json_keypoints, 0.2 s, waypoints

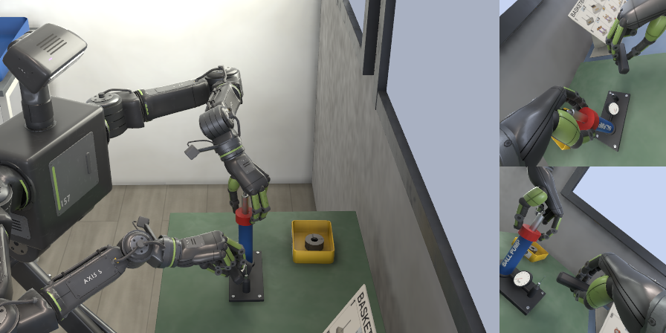R 517 -44 145, 44 38 -82, 63 52 58, 17, tips 15 30 124, 24 60 126, 6 62 126, -10 43 56, -22 42 50. L 471 134 155, 0 0 -100, -96 28 0, 38, tips 18 -17 124, 24 -71 125, 7 -70 125, -9 -40 59, -21 -40 53. Base. Camera 1056 -1135 1128, -35 78 -52, 91 41 0
{"right": {"points": [464.0, -89.7, 242.6, 505.1, -54.1, 134.1, 528.0, -34.9, 155.3], "thumb": [14.6, 29.6, 124.3], "index": [24.4, 60.1, 125.8], "middle": [5.8, 62.3, 125.6], "ring": [-10.2, 42.8, 56.2], "little": [-22.0, 41.8, 50.4]}, "left": {"points": [471.7, 133.7, 274.8, 443.2, 142.4, 155.0, 499.3, 125.9, 154.7], "thumb": [17.7, -17.1, 124.4], "index": [24.2, -71.0, 125.0], "middle": [6.7, -70.2, 124.5], "ring": [-9.4, -39.9, 58.7], "little": [-21.2, -39.9, 53.4]}, "base": [0.0, 0.0, 0.000]}

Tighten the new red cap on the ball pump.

{"right": {"points": [463.9, -89.9, 242.7, 509.7, -50.4, 138.5, 523.2, -39.0, 151.0], "thumb": [17.6, 49.6, 118.3], "index": [21.7, 48.0, 121.7], "middle": [5.4, 53.8, 122.2], "ring": [-10.3, 43.0, 56.1], "little": [-21.4, 41.4, 50.6]}, "left": {"points": [472.0, 132.7, 275.2, 452.4, 144.1, 155.3, 490.3, 122.4, 155.0], "thumb": [17.2, -52.1, 113.9], "index": [21.4, -51.8, 119.9], "middle": [5.7, -52.7, 118.5], "ring": [-10.4, -41.0, 57.1], "little": [-21.1, -40.7, 52.1]}, "base": [-0.1, -0.2, 0.000]}
